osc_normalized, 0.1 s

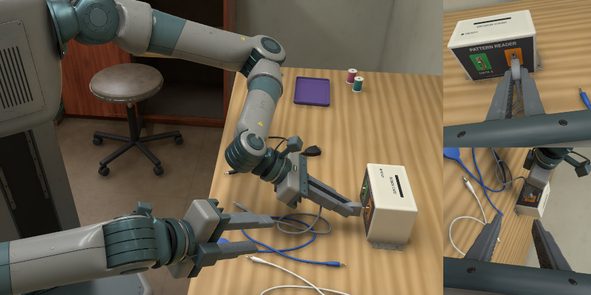R 603 342 155, -7 89 -46, 6 46 88, 52. L 560 603 61, 52 69 -51, 80 -60 0, 14. Camera 1062 14 767, -70 39 -60, 49 87 0

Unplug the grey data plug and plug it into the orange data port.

[0.000, 0.000, 0.000, 0.000, 0.000, 0.000, 0.19, 0.007, 0.012, 0.001, -0.003, 0.009, 0.000, 1.00]
